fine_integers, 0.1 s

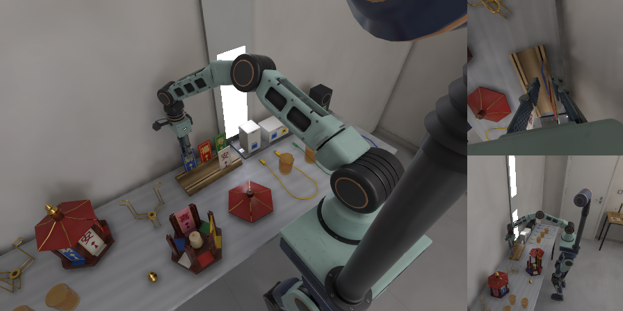R 658 182 139, 0 0 -100, 100 7 0, 30. Base. Camera -113 389 873, 61 -34 -71, -54 -84 -7
65833,18226,13921,21432,22942,-72,2999,0,0,0

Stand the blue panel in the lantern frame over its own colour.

65921,18115,12421,21419,22929,-30,3000,-20,-1,1
